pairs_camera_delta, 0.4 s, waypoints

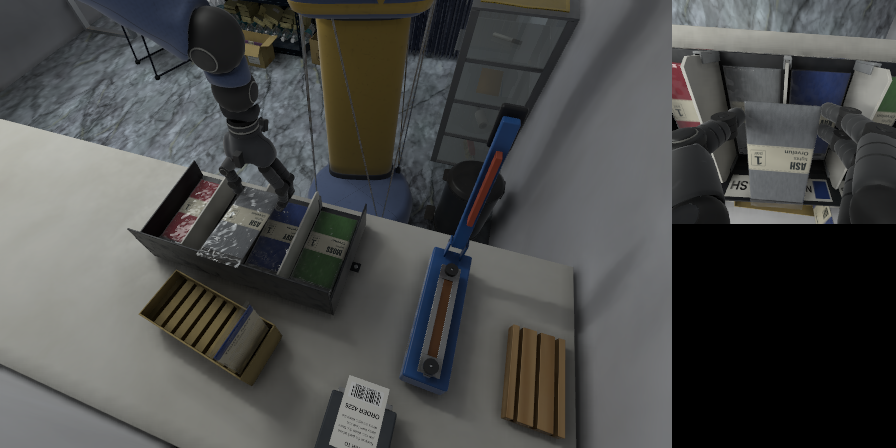R -179 -72 804, -1 62 78, 94 26 -20, 95, tips 0 -62 177, 15 56 178, -15 56 178. Base. Camera 756, -5 -54 -84

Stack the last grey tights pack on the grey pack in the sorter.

position x=+0 y=-9 z=-7 grip=-15 thumb thumb_x=+0 thumb_y=+12 thumb_z=+0 index index_x=+0 index_y=-9 index_z=+0 middle middle_x=+0 middle_y=-8 middle_z=+0 | base forward=+0 left=+0 turn_left=+0.0
